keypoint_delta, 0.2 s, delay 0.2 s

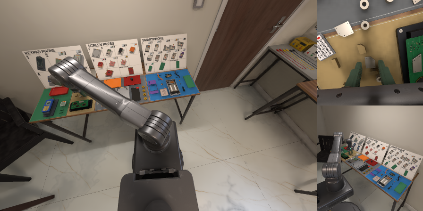R -623 713 559, 0 100 0, 5 0 -100, 34. Base. Camera 1514, 0 85 52, 100 0 0

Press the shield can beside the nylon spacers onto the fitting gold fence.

R500509500
